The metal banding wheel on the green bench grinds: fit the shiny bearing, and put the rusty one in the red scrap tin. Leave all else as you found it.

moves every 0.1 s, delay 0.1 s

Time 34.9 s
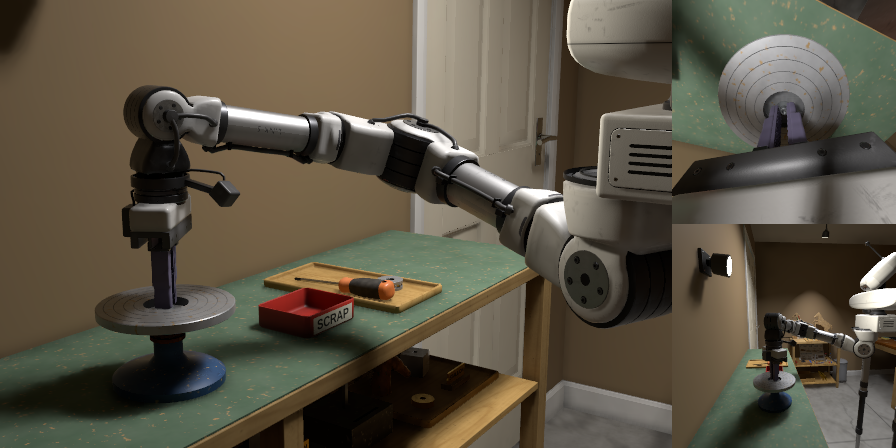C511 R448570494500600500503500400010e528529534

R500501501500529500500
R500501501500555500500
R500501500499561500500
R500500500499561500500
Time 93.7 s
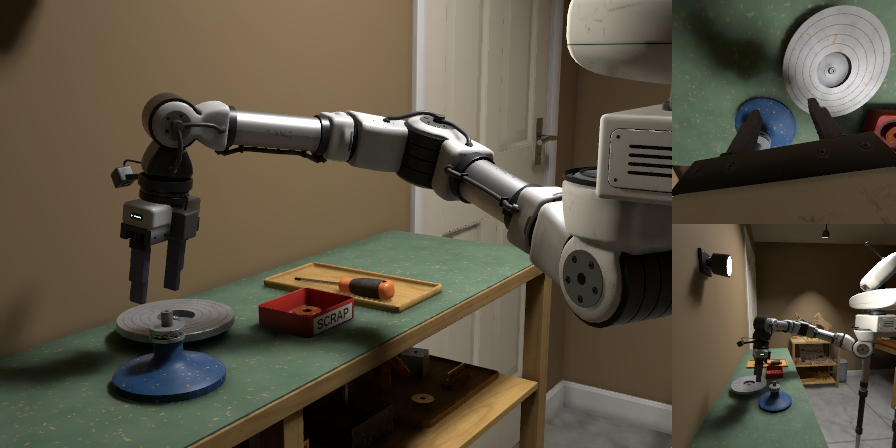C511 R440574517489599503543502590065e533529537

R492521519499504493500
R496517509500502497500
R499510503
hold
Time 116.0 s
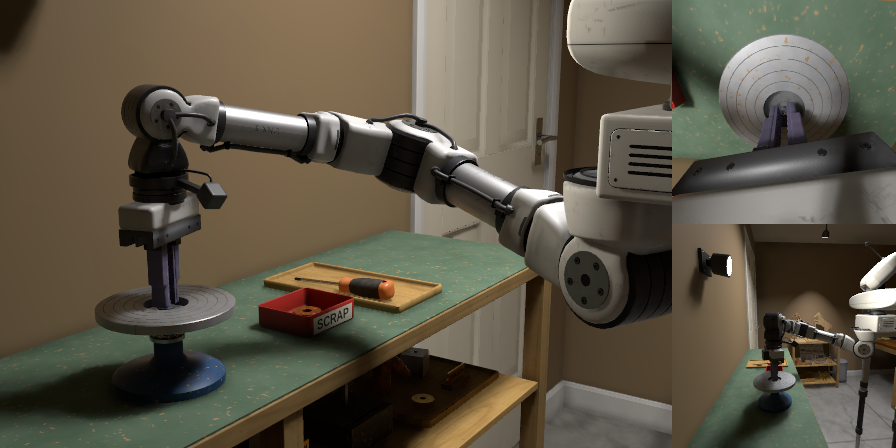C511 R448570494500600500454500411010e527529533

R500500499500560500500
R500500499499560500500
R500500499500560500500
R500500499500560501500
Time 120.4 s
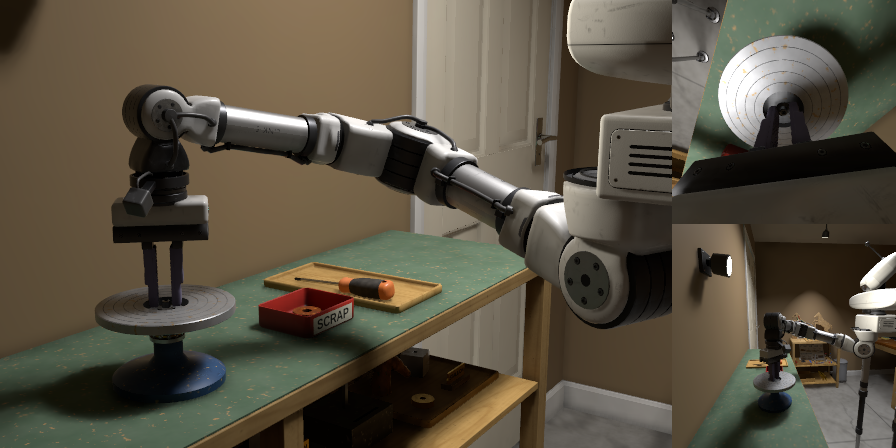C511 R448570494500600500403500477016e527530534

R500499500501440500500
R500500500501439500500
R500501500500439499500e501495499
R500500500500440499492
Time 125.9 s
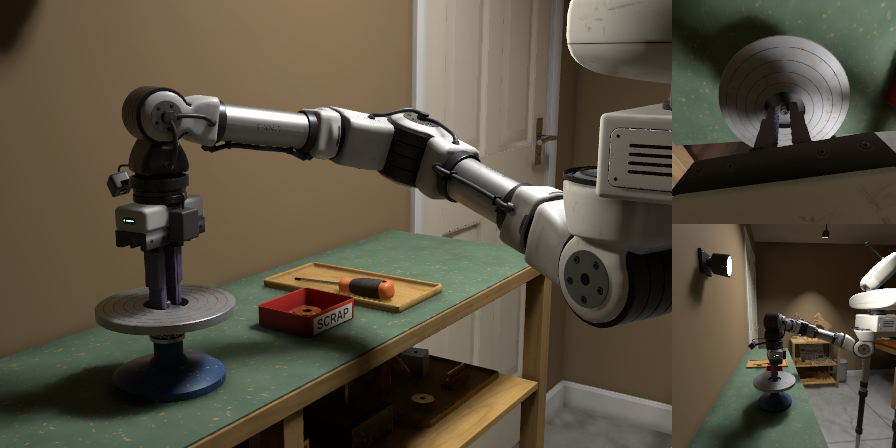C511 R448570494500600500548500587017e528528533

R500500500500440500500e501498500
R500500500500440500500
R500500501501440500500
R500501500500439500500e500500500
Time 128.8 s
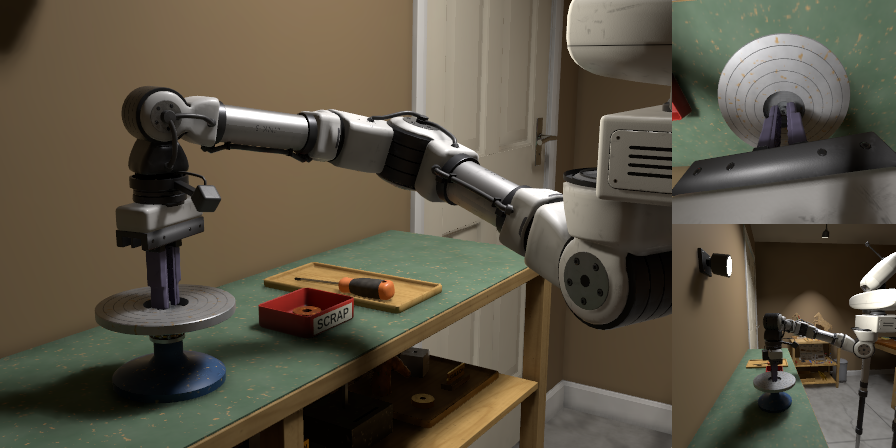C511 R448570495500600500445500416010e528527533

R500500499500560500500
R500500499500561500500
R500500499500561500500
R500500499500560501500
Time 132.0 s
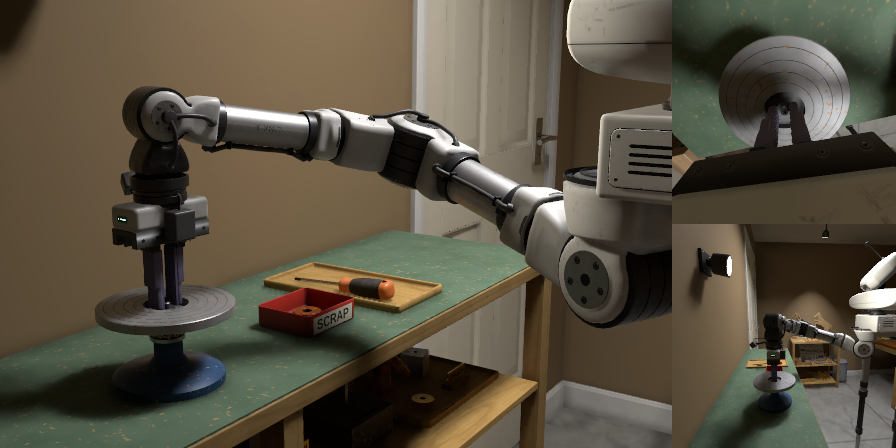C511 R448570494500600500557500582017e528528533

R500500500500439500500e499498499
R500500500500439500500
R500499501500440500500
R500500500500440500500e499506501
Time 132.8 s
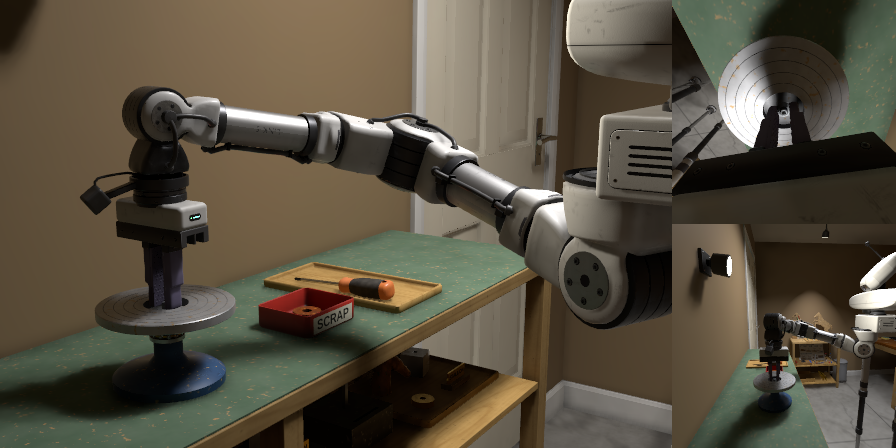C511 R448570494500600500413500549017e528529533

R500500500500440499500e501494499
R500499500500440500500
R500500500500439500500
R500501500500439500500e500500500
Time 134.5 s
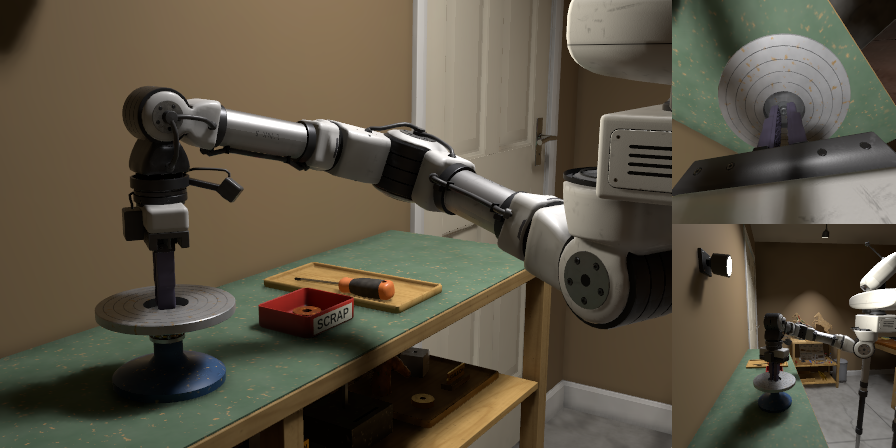C511 R448570494500600500533500406010e527532534

R500500500500559500500
R500500500500560500500
R500500500499560500500
R500500499499560500500
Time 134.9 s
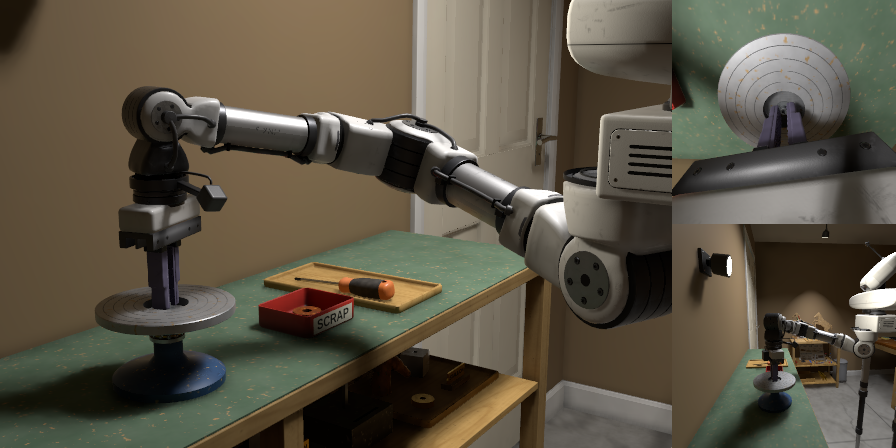C511 R448570495500600501454501411010e527529533

R500500499500560500500
R500500499500561500500
R500500499500561500500
R500500499500560501500
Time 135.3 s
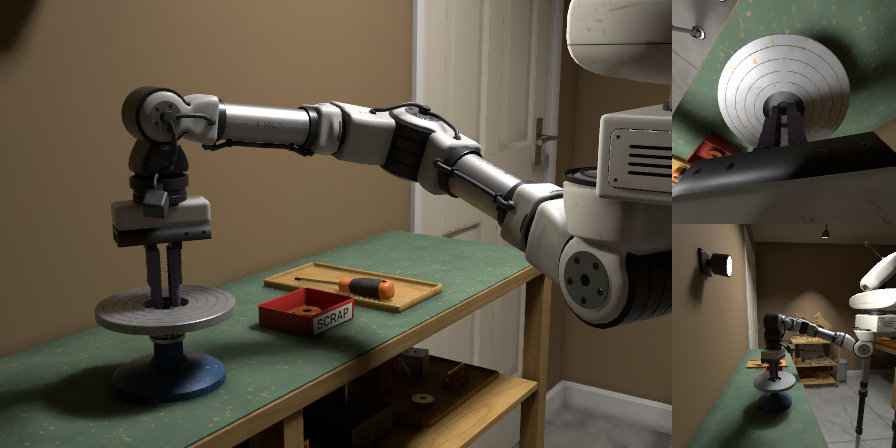C511 R448570495500600500403500475010e529525533

R500500499500560501500
R499500499500560501500
R499500499499560500500e501493498
R499500499499560500500e499499499
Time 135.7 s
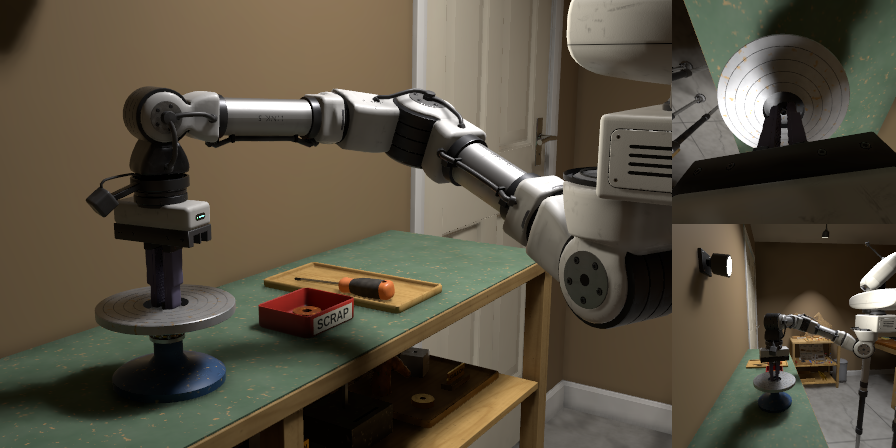C511 R448570495500600501416500554010e530520532

R499500499500560500500
R499500500500561501500e499502500
R500501500500561501500
R500501499499560501500e500501501
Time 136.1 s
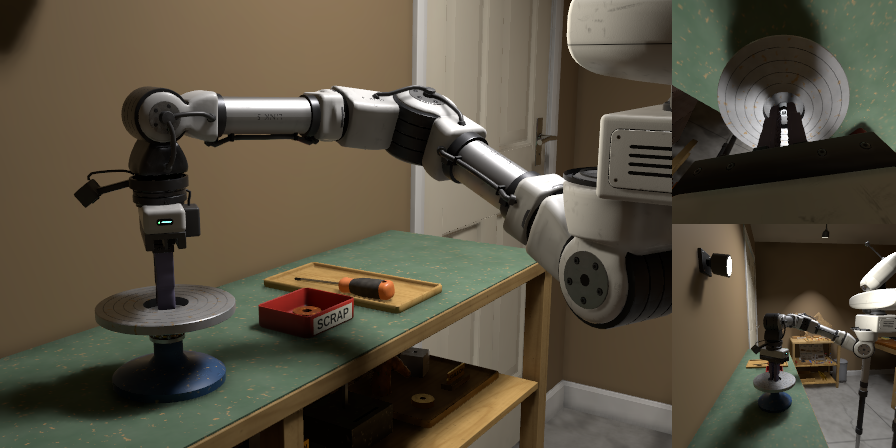C511 R448570494500600500484500599010e530518531

R500500499500560500500e499503501
R500501499500560500500
R500501499500560500500e499502500
R500501499500560500500e500503501
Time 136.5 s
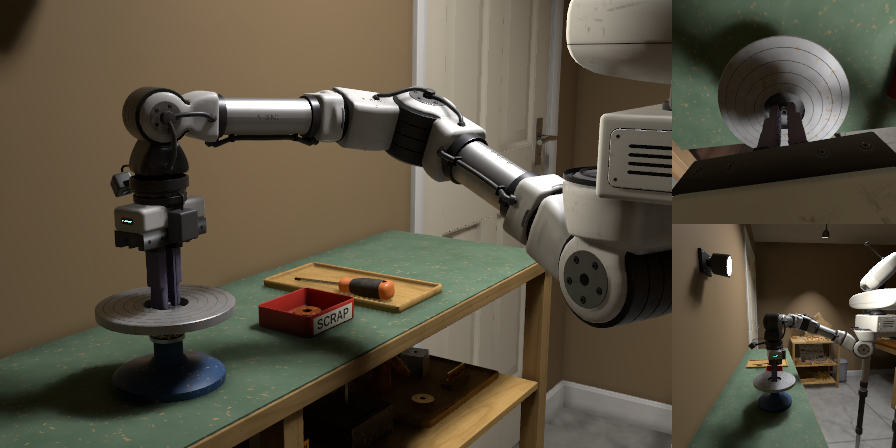C511 R448570495500600501562499579010e530519531

R500501499499560500500
R500501499499561500500e499503501
R499501499500561500500e500503501
R499501499500560500500
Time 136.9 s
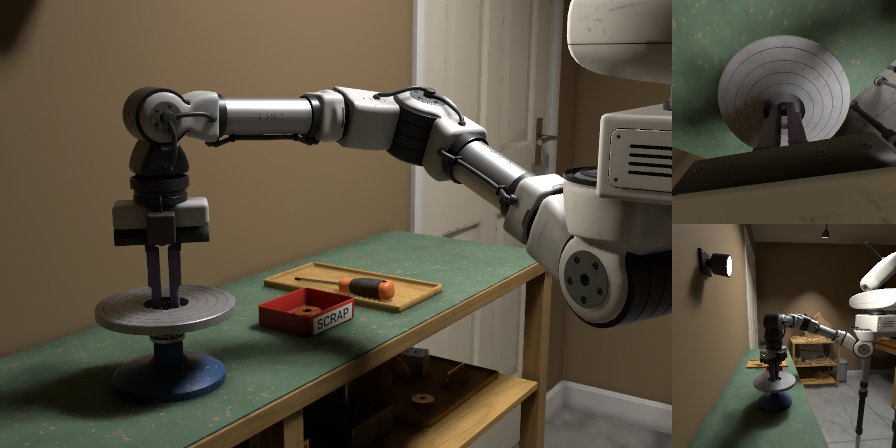C511 R448570494500600500600500507011e530519531

R499501499500560500500
R500501499500553500506
R500501500500514500500
R500500500500471500500
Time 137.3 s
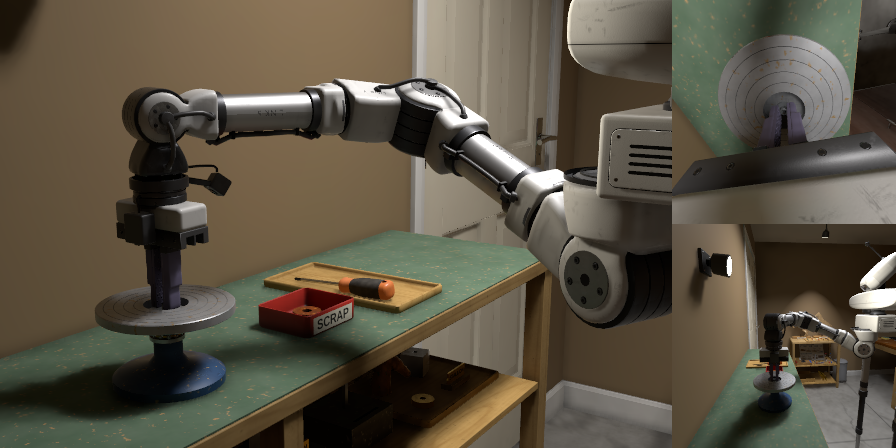C511 R448570494500600501578500437011e531515530

R500500500499445500500
R500500500500439500500
R500500500500439500500
R500500500500440500500e496518505
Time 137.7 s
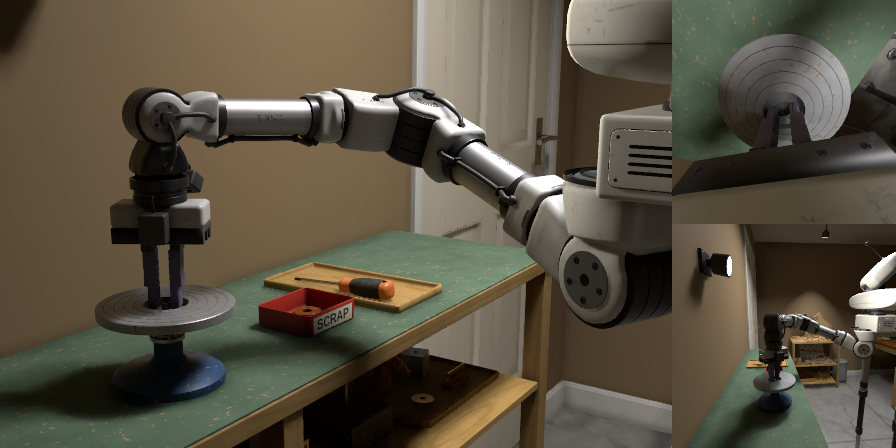C511 R448570494500600500600500504016e530519531

R499500500500440500500
R499500501500440500500
R500500500500440500500
R500500500500440500500
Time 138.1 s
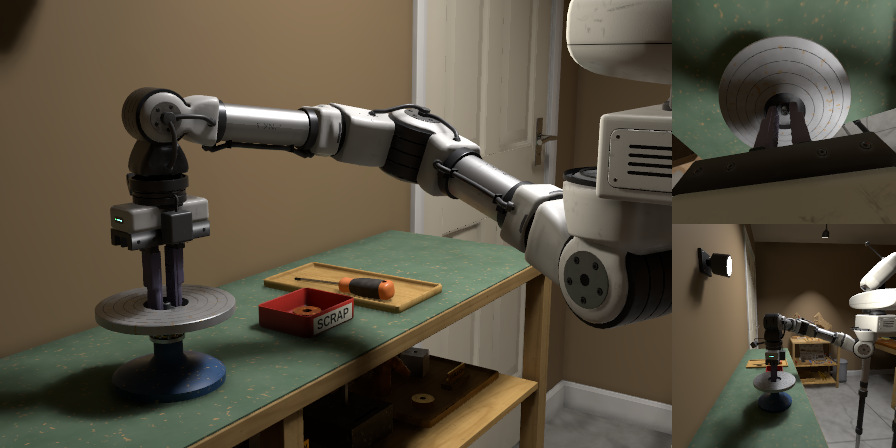C511 R448570494500600500565500576016e528525533

R500500500501439500500
R500500500501439500500
R500500500500439500500e499502500
R500500500500440500500e501497500
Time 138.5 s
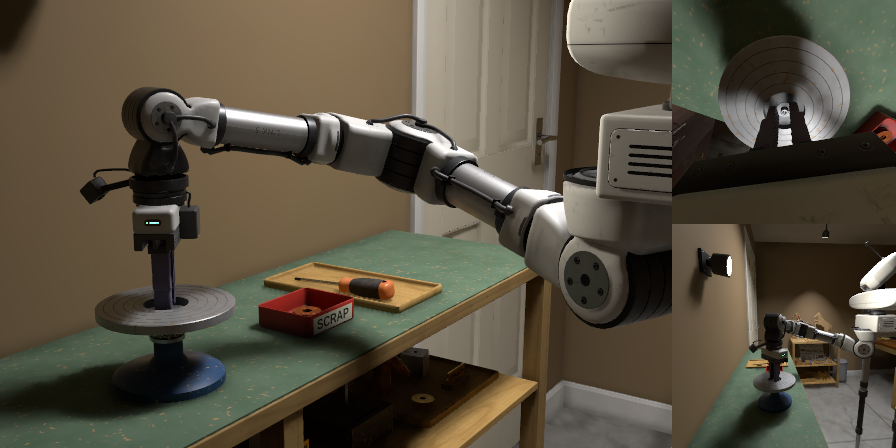C511 R448570494500600501497499600016e527529533

R500500501500440500500
R500500500500440500500
R500501500500440500500e500501500
R500500500500440500500e501495499
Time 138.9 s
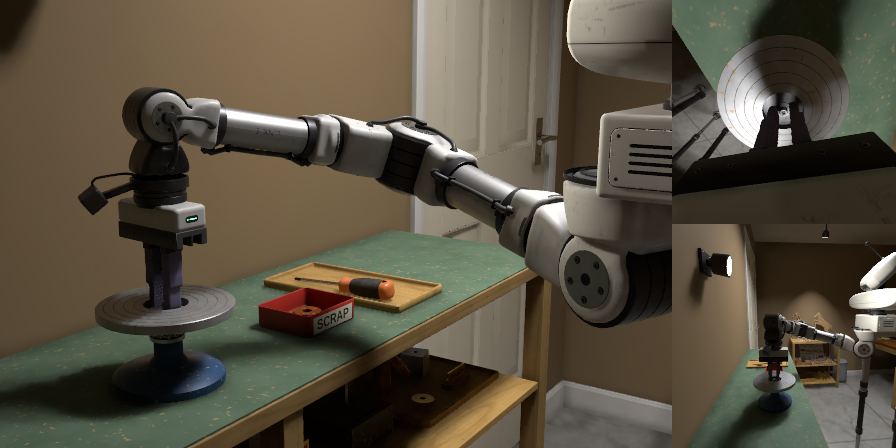C511 R448570494500600500418500557016e527530534

R501499500501439500500
R500499500501439500500
R500501500500440499500e499502500
R500501500500440499500e501495499
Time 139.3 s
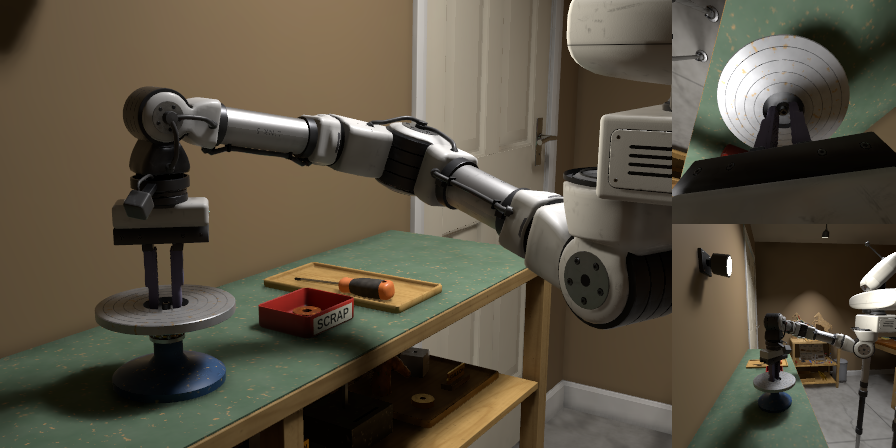C511 R448570494500600501403500477016e527530534

R500500500500440500500
R500500500500439500500
R500500500500439500500e500498500
R500500500500440500491
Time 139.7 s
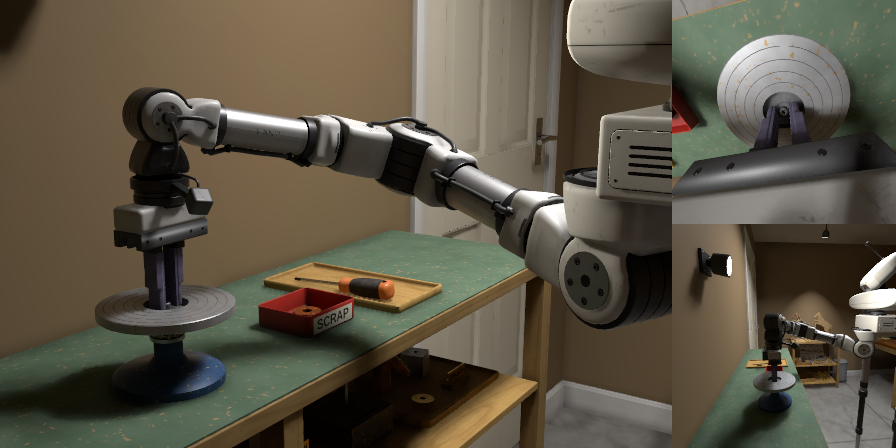C511 R448571494500600500452500412016e527530534

R500499500501440500500e500500500
R500501500501443500500
R499500500500463500500
R500500500500484500500
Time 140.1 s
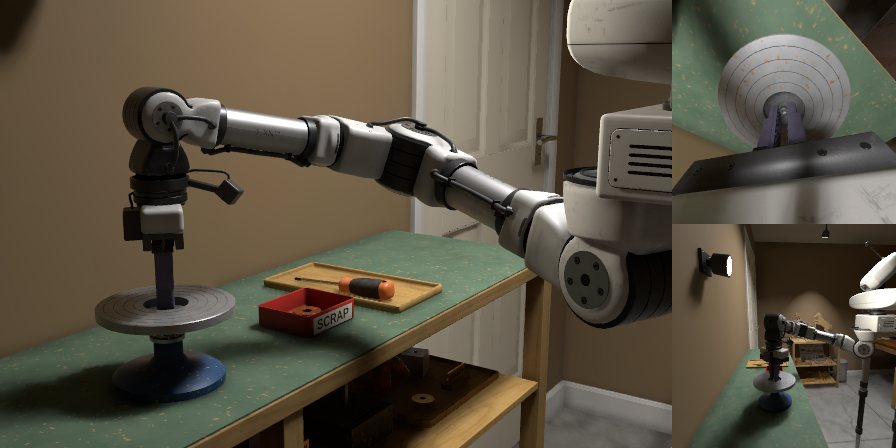C511 R448570494500600501529501404011e527530534

hold
R500500500500500500505
hold
hold
hold
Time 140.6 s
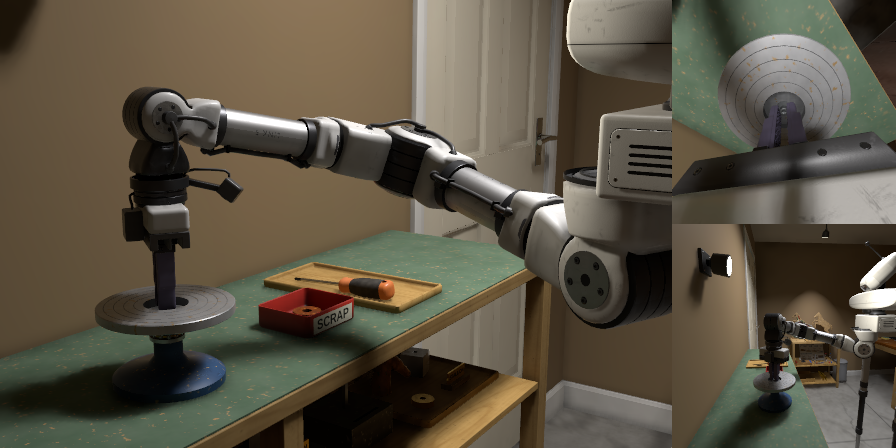C511 R448570494500600500534500406010e527531534

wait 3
R500500500500522500500
R500501500500543500500
R500501500500555500500
R500501500500556500500
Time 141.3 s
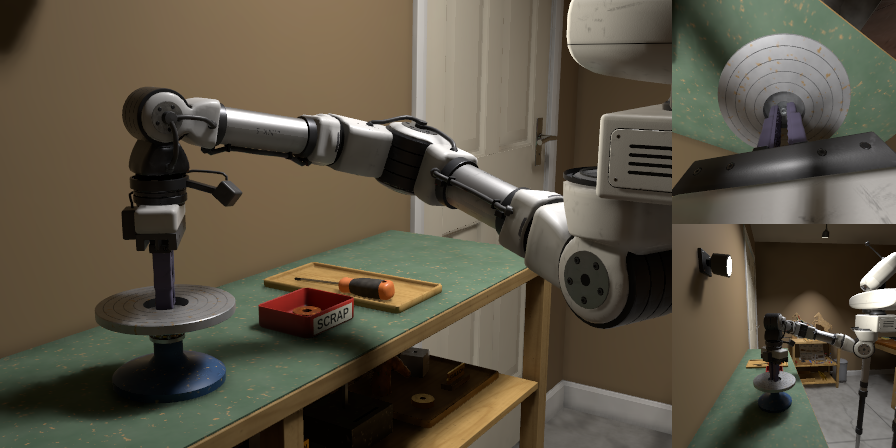C511 R448570494500600500507500400010e527530534

R500501500500557500500
R500501499499557500500
R500501499499556500500
R500501499500556500500
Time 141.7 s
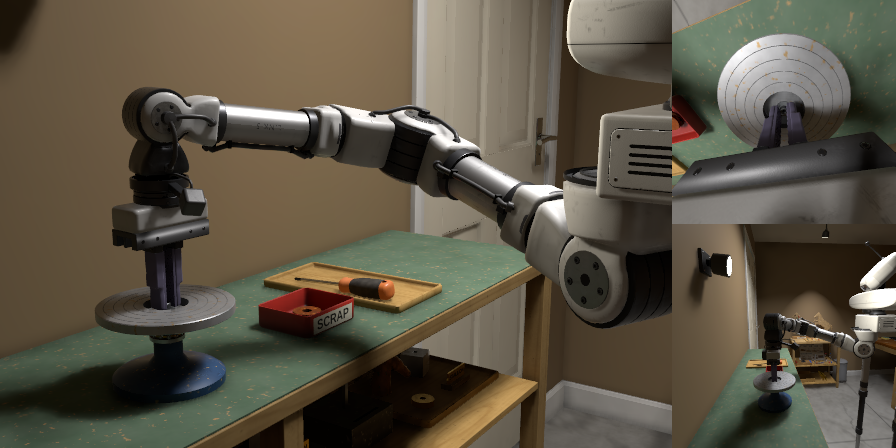C511 R448570495500600500428500431010e528526533

R500501499500556500500
R500501499500556500500e504485496
R500501499500556501500
R499501499500557500500e502493498
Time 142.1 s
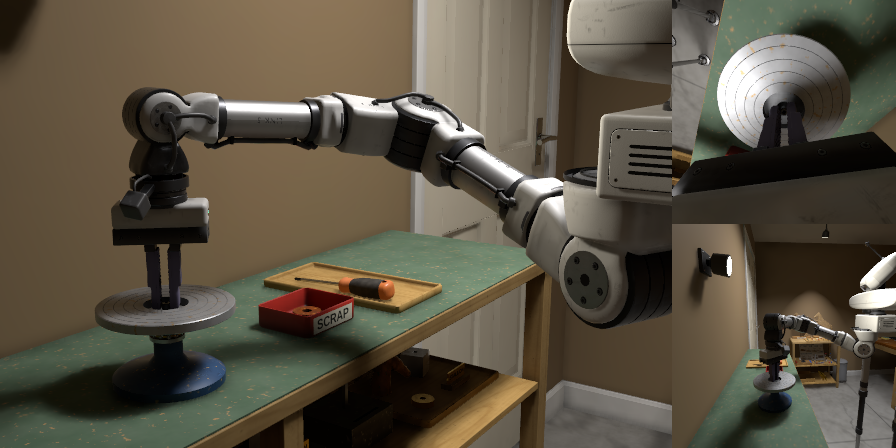C511 R448570495500600500400500491011e530521532

R499501499500557500500e501501501
R499501500499556500500
R500501500500556501500e500504502
R500501500500557501500
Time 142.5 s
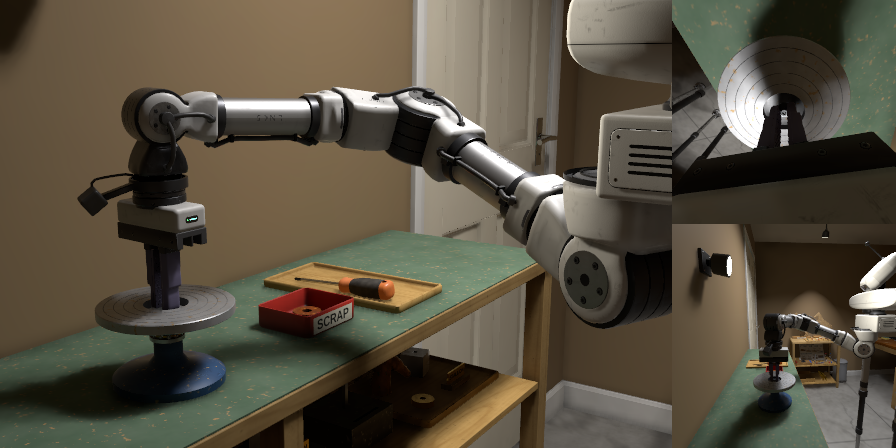C511 R448570494500600500429500571011e530519531

R500501500500557500500e501499500
R500501500500556500500e499502500
R500501500500556500500
R500501500500556500500e501497499
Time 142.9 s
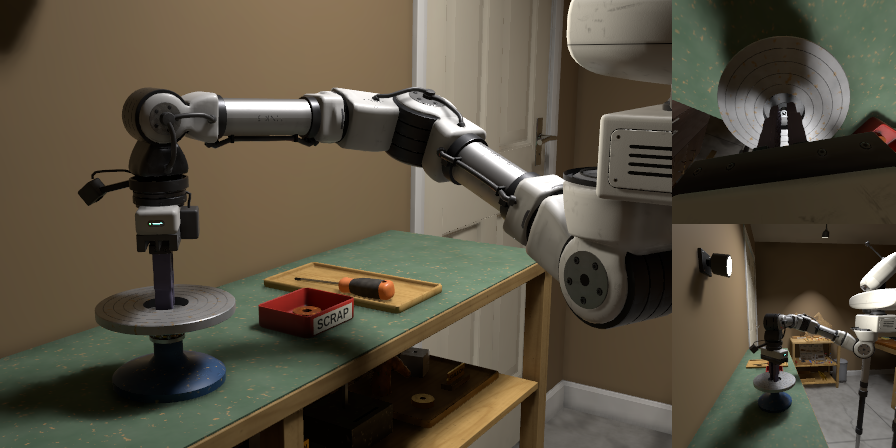C511 R448571494500600501500499600010e530519531

R501501499499557500500e499503501
R500501499499557500500
R500501499499556500500e500498499
R500501499500556500500e499502500
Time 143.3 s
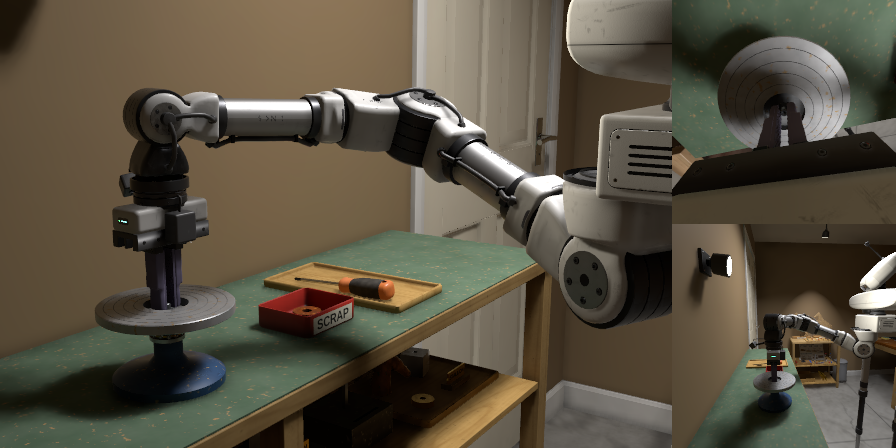C511 R448571495500600500563500577010e530519532

R500501499500556500500e499504501
R500501499500556500500e499501500
R500501499500556500500e499503501
R500501499500557500500
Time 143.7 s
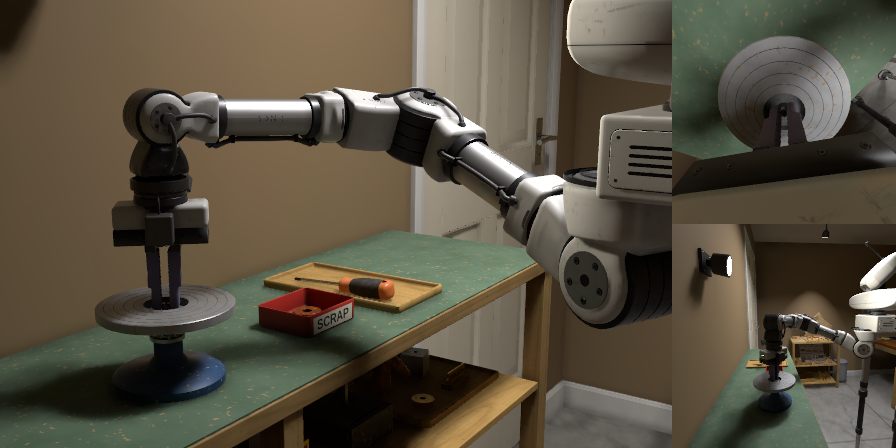C511 R448571495500600501600500501010e530519531

R499501499499557500500
R499501499499550500510e502491497
R499501499500514501506
R499500499500474500500
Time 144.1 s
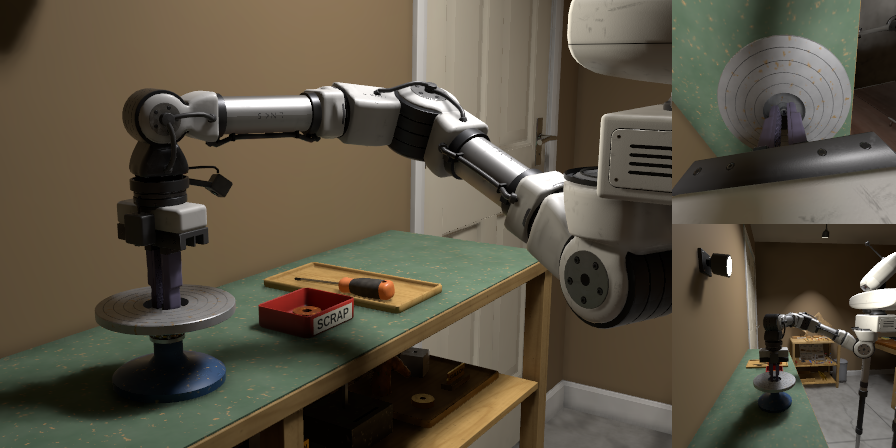C511 R448571495500600500580500440011e531517531

R499500499500450500500
R499500499500445500500
R500500500500445500500
R501500501500446500492
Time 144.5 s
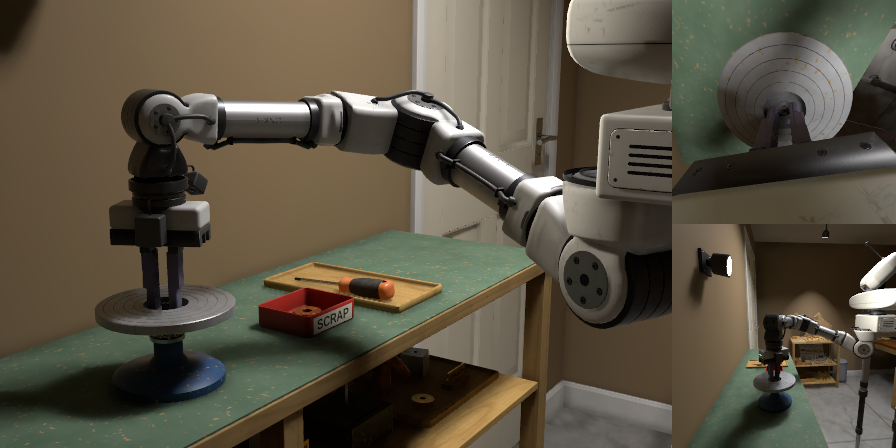C511 R448571494500600501600500495016e530520532

R500500501500446500500e497515504
R499500501500449500500
R499500501500466500500
R499500501500486501497
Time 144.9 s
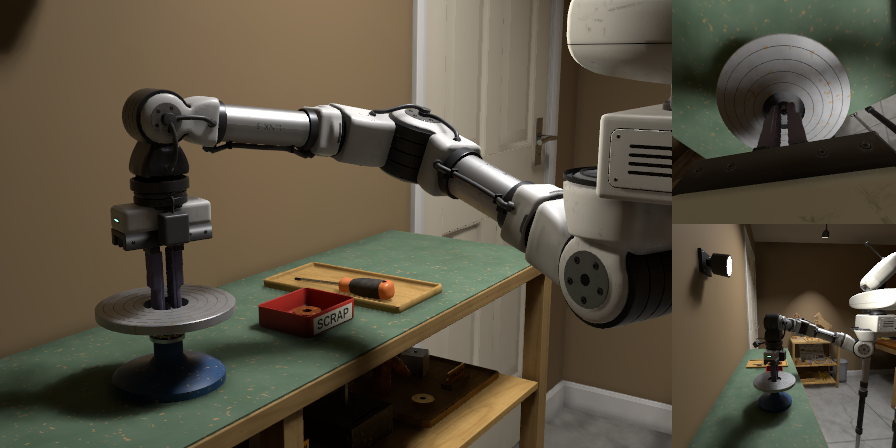C511 R449571494501600500579499562011e529525533

hold
hold
R499500500500523500500
R499500500500546500500
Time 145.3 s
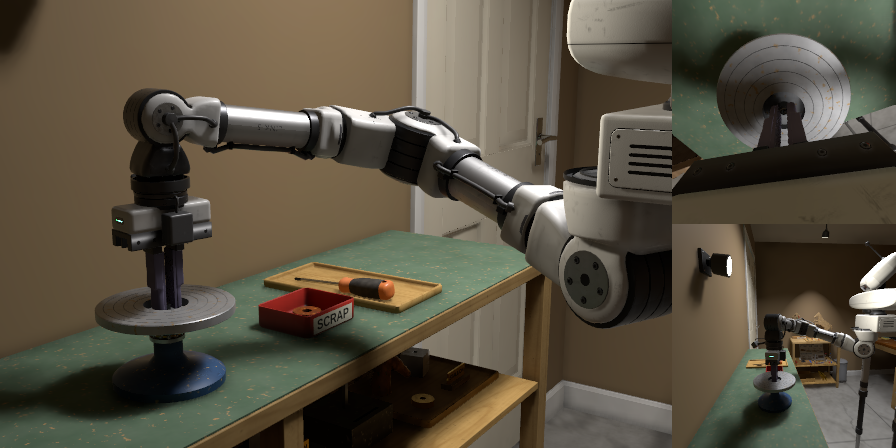C511 R449571494500600500576500565010e529526533

R499500500500559500500
R499500501500557500500
R499500501500537500500
R499500501501516500500
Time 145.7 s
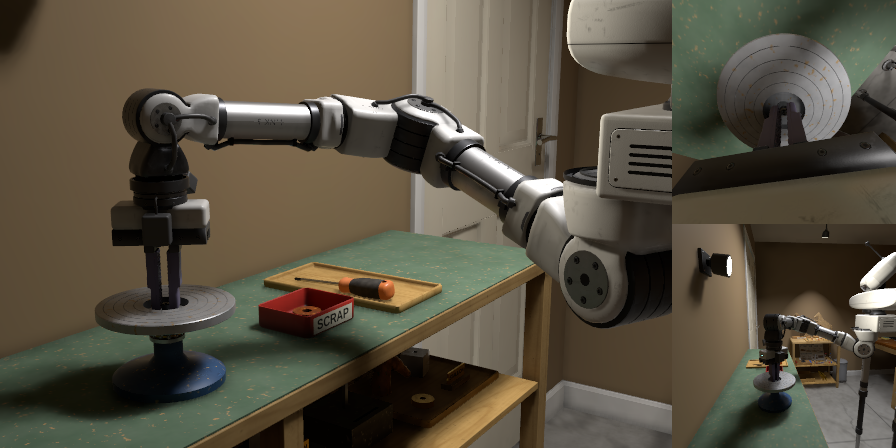C511 R448571494500600500600500495010e529522532

hold
hold
R499500500500499501509
hold
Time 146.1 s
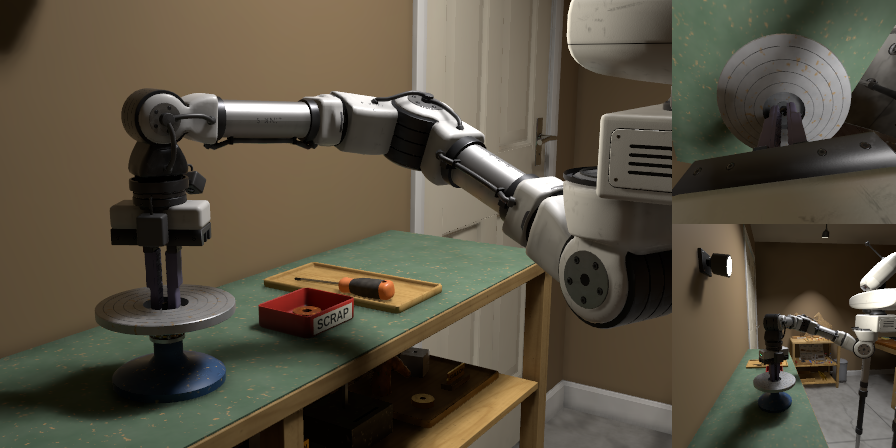C511 R448571494501600500599499489010e530520532

hold
hold
R500500500
hold
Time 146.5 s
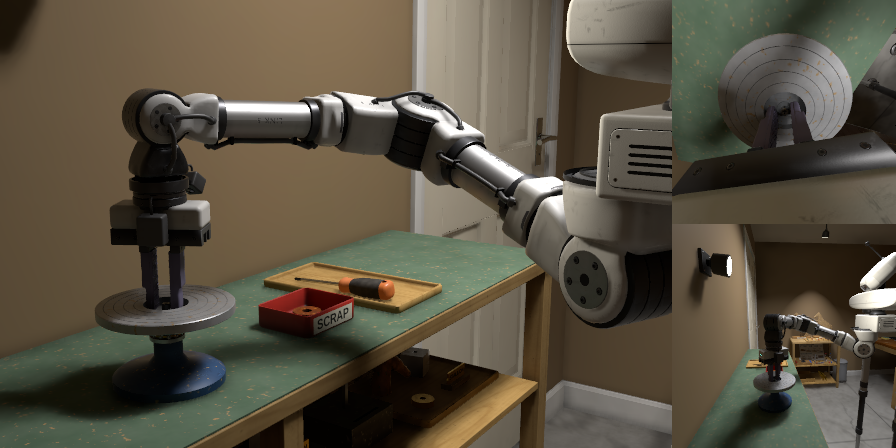C511 R448571494500600500599500489019e530521532

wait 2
R500500500500479500497
R500500500500458499500
R500500500500447499500
R500500500500447500500e496514503
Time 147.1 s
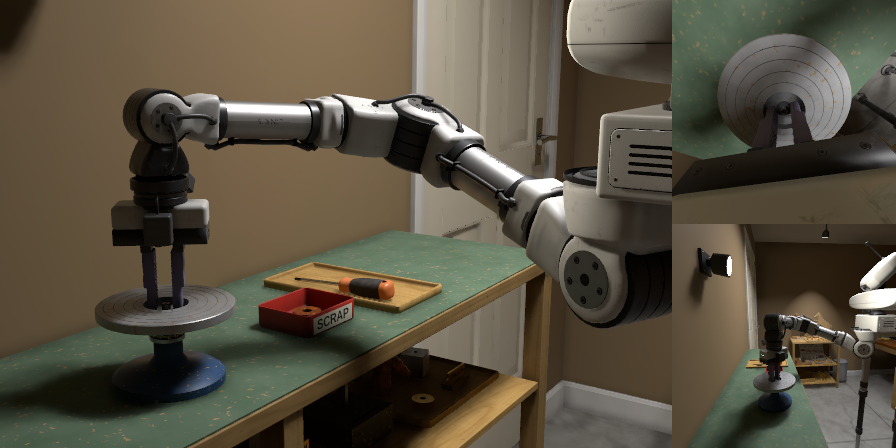C511 R448571494500600500599500516019e529522532

R500500500500446500500
R500500500500445500500
R500500500500446500500
R500500500500446500500
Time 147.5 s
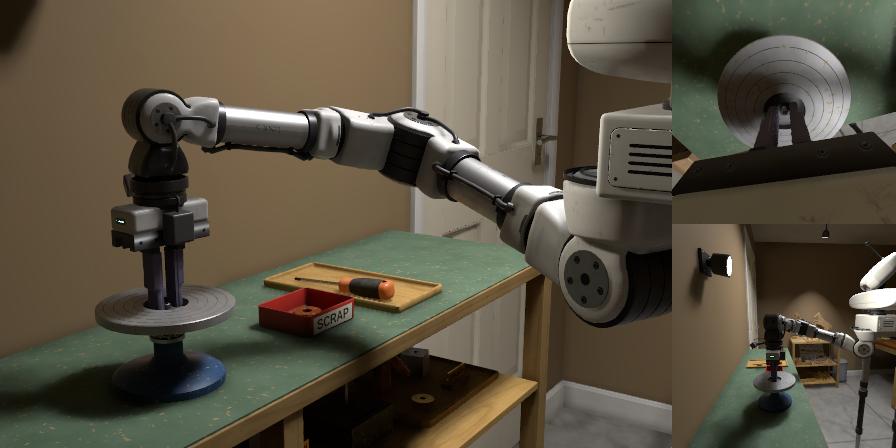C511 R448571494500600500569500573016e528527533

R500500500500446500500
R500500500500446500500e500501500
R500500501500446500500e502496500
R500500501500446500500
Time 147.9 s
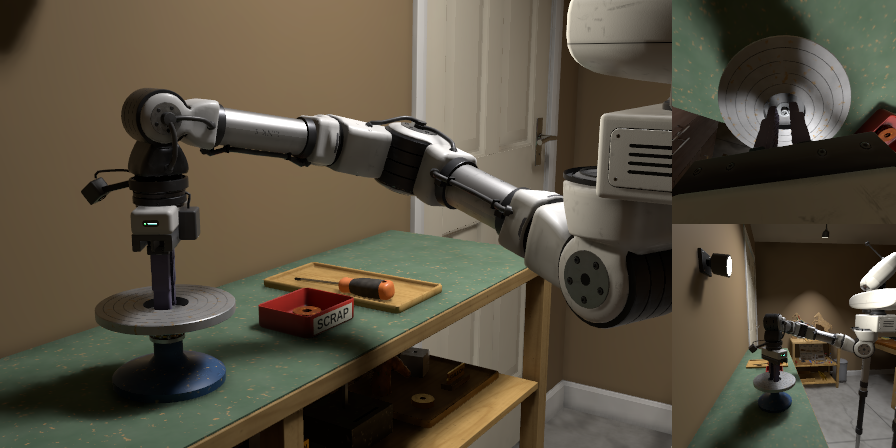C511 R448571494500600500501500600016e527530534

R500500500500446500500
R500501499500445500492
R500500500500445500500e501495499
R500500500500449500500
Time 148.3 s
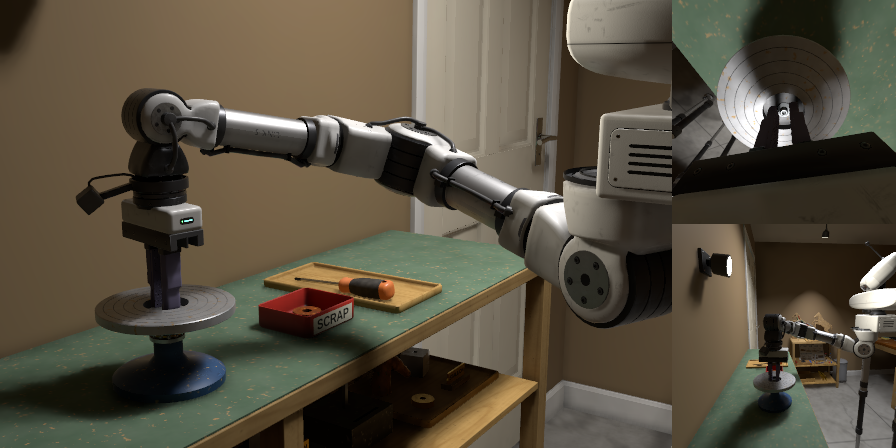C511 R448571494500600500426500567016e527531534

R500499501500467500500
R500500500500486500500
hold
hold
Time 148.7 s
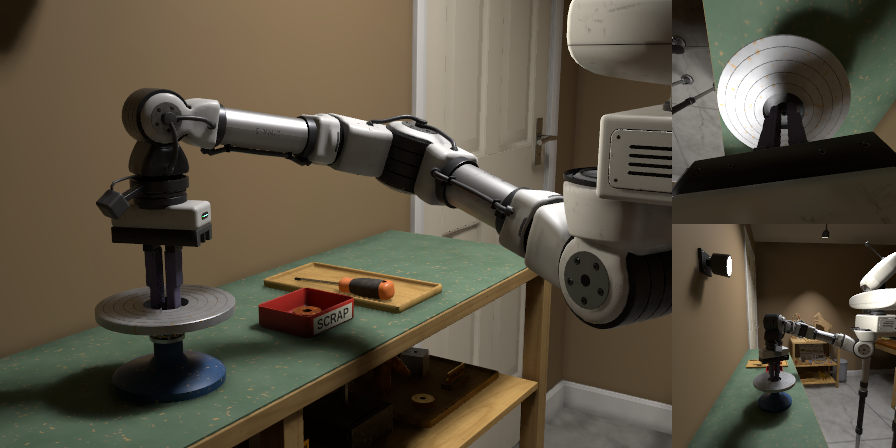C511 R448571494501600500403501524011e527530534

R499500500500500500497
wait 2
R499500500500524501500
R499501500500547501500
R500501500500560501500
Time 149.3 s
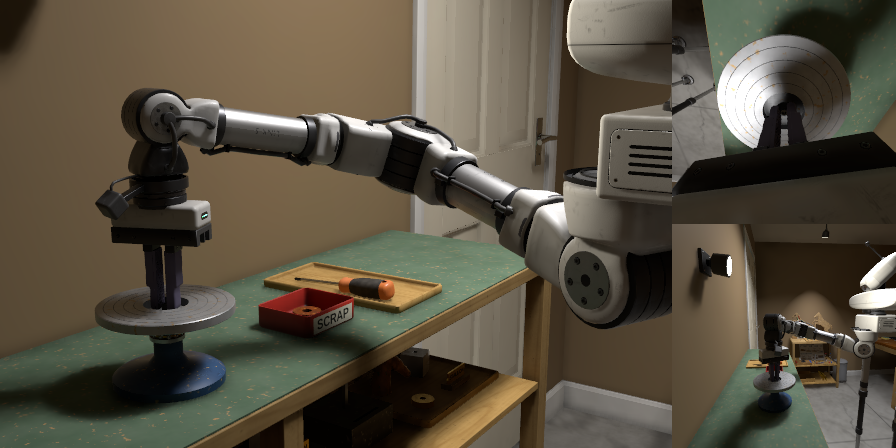C511 R448571494501600500406500533010e527529533

R500501500500560500500
R500501500500560500500
R500500500500560500500
R500500500500560500500
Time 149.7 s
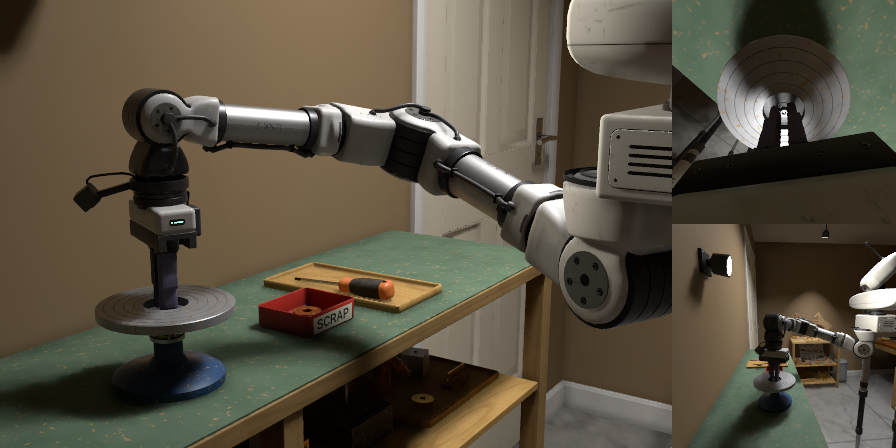C511 R448571494500600500460500592011e529524533

R500500499500556500500
R500500499500537500500
R500500499500516500500
hold
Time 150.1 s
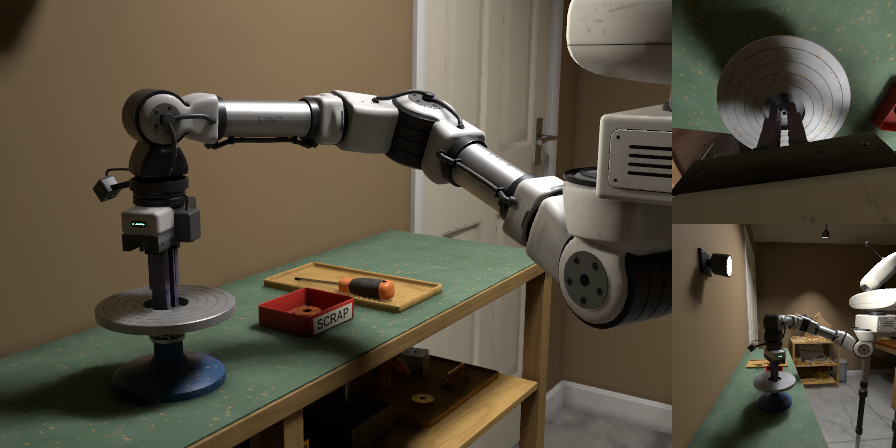C511 R448571495500600500527499596011e530520532

hold
R500500499500500500509
hold
hold
hold
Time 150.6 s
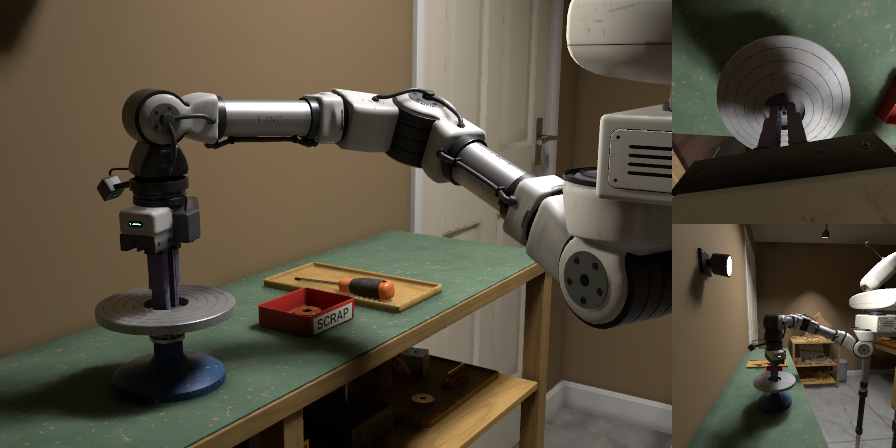C511 R448571494500600501534499594011e530519531

R500500500
hold
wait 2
R500492500
R501483502500498501500
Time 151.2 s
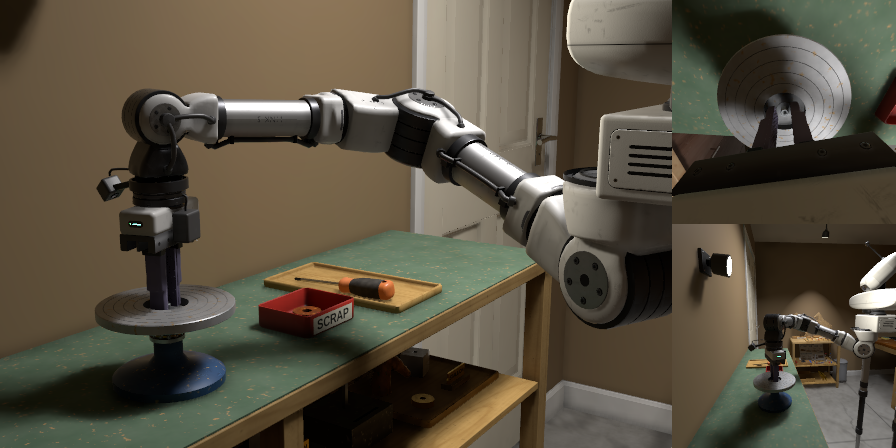C511 R448571494500600501533499594019e530519531

R507474510501491502500
R515473521502481503500
R524480533504471503500
R529489542506463504500
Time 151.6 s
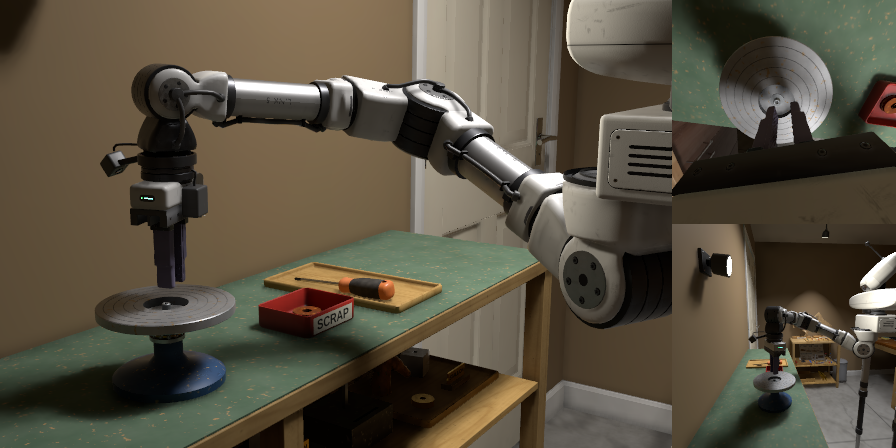C511 R451562498498600502521499598019e534516533

R532495546507460504500
R533496546508459503500
R534498545509459502500
R534499545511458502500
